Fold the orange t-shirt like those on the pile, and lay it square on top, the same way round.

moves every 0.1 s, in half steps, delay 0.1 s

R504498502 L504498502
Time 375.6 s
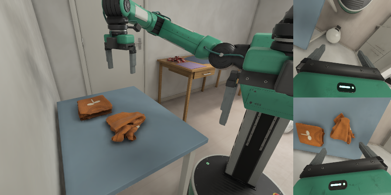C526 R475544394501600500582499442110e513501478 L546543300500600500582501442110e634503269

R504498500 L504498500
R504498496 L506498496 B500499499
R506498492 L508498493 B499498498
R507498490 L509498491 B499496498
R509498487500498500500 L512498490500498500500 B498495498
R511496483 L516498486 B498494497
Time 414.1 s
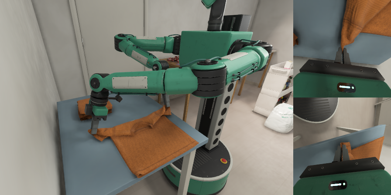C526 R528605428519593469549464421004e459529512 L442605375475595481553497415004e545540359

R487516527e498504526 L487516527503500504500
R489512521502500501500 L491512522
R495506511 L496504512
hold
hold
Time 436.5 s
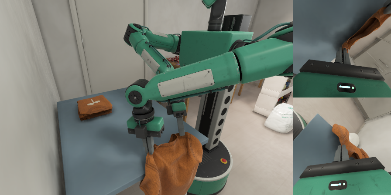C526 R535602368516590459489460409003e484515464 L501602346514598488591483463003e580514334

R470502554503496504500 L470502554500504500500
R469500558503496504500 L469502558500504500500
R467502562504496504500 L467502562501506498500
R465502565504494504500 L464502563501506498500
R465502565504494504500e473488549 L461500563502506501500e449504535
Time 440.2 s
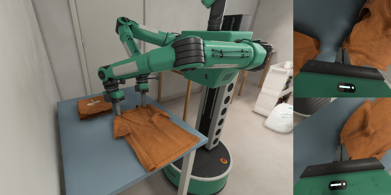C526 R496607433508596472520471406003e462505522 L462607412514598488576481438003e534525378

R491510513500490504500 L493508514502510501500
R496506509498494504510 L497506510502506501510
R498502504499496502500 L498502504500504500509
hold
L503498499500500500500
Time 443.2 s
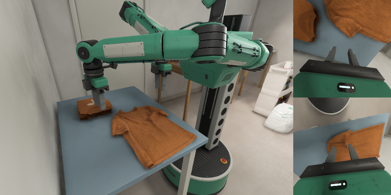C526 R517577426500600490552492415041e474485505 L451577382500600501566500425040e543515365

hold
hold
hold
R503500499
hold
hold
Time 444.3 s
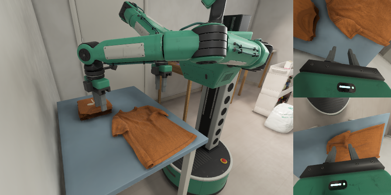C526 R518579425500600491552492415041e474486503 L452580382500600500572500431040e544516364

R513520496504498502500 L516530499500466500500
R513522496 L516530499500466500500
R513522493503500499500 L516530499500464500500
R513522493503500499500 L518532500500464500500
R513522493504500500500 L516532499497464501500
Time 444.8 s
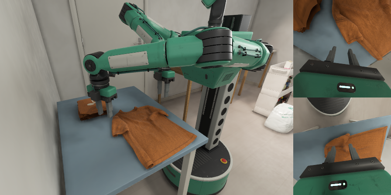C526 R521585423500600493553494415044e475488496 L456588382500600501590500457040e546518360

R513522493504500502503 L518532500498464499500
R513522493502500501500 L518530500500464500500
R514522494503500499500 L516532499500464500500
R514522494e506510474 L516530499500466500500e502508496
R512520495502500501500e508508475 L516530499500466500497
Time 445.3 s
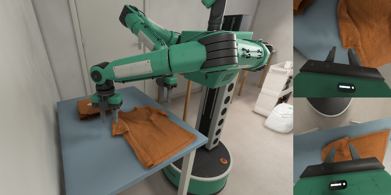C526 R525592421500600496553497415047e476492489 L460597381500600500599500489040e548521357

R512520495504500502500 L516528499499466502497
R512520495504500500504 L516528499500468500500
R512518495 L513526500500470500500
R509516496 L513524500498472499500
R506508496 L508512502
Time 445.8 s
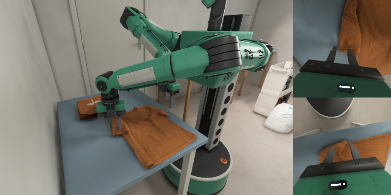C526 R527597419500600500553500415051e478495482 L464606380500600501598500520037e549522356

R504502500 L504502502500494500500
hold
hold
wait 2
R499498502
L501498503
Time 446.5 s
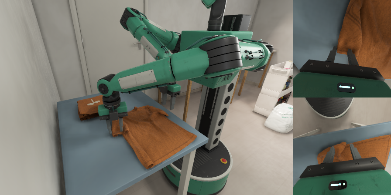C526 R528599418500600499553500415051e479495481 L465608380500600500596499528037e550523355

hold
hold
hold
R501508503502498501500 L499500502499500502500
R499518502502494501497 L497502501
R500526500500492500500 L497504501500498500500
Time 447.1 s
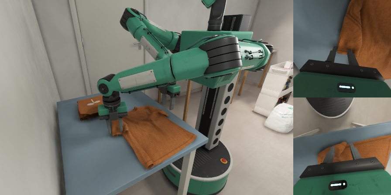C526 R528600419499600500554500416051e479496481 L464608381500600500596500528037e550523355

R500528500500490500500 L497506501
R500530500500490500500 L497506501500498500500
R500530500500490500500e499520488 L497504501
R500526500500490500500 L498504499499498502500
R500520500500492500500 L498504499
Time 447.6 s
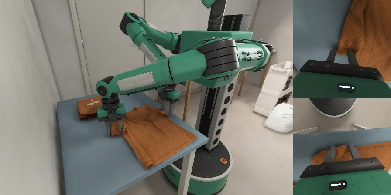C526 R527608418500600500561501421048e478501478 L463610380500600500596500529037e549524356

R500510500
hold
hold
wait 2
R501500503 L501500503
R501502503500500500493 L501502503500500500496
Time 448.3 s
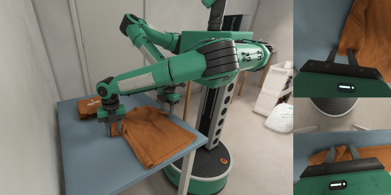C526 R527610418500600501563501423048e478503477 L463610380499600500595501530037e548525356

L504502502
R502500501500500500487 L507502504500500500492
L507502504
R502500501500500500490 L507502504500500500487
R502500501500500500490 L507502504
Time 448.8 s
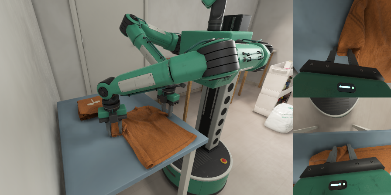C526 R527611418500600501563501423026e478503477 L464611380499600500596500530036e549525356

R502502501500500500497 L507502504500500500490
L507502504
R499502502500500500493 L507502504499500502496
R499502502 L508502502
R501502503499500502495 L508502502500500500496
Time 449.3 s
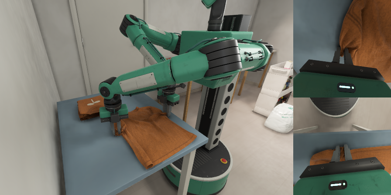C526 R527612418500600501563501423015e478504477 L465611381499600500596501530013e550524355

R502502501 L507502504
R502502501500500500495 L507504504498500499495
R502502501500500500495 L508504502498500499495
L508504502
hold
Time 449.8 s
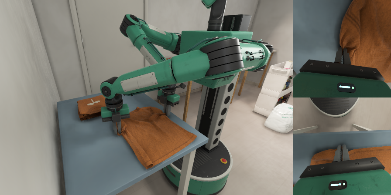C526 R527612418499600501563501423004e478504476 L466611381500600500596501530005e550524355

hold
R501500503499500497490
hold
hold
R502502501
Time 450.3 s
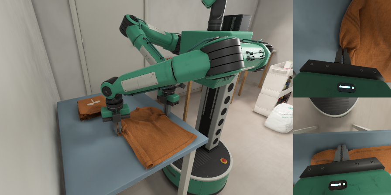C526 R527612418500600500563500423004e478504477 L467611381500600500596501530005e550524354

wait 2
R500488504500498500500 L499492502500502500500
R499474506 L495480502500504500500
R498462508500496500500 L490468502500506500500
R499458511500496500500 L487464503500508500500
R498458513499496502500 L485466504500510500500
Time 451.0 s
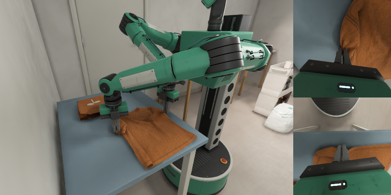C526 R527606419500600500565500424004e477502479 L465607381500600500596500526005e550522355

R497464514500496500500 L484470505500512500500
R495468515500494500500 L482476504500514500500
R493474519500492500500e494484526 L477482506500518500500
R493476523500490500500 L471486508500522500500
R491478527500490500500 L469488509500524500500
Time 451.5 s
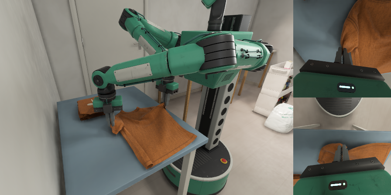C526 R525598423500600500569500428004e476496486 L459600382500600500599500513005e547521358

R488478528500490500500 L466488510500526500500
R488480528500490500500 L465488512500528500500
R491482527500488500500 L465490512499528502500
R491484527500488500500 L468492511499526502500
R491486522502492501500 L472492511500522500500
